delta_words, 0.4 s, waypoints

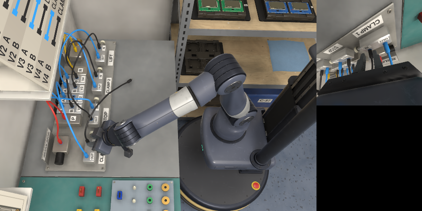R -199 998 395, -62 76 18, -27 0 -96, 23. Base. Camera 1073, 3 88 48, 100 -4 0

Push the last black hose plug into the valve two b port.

R right 47 up 13 away 66 tipnear 2 ccw 17 tipright 16 B500500500
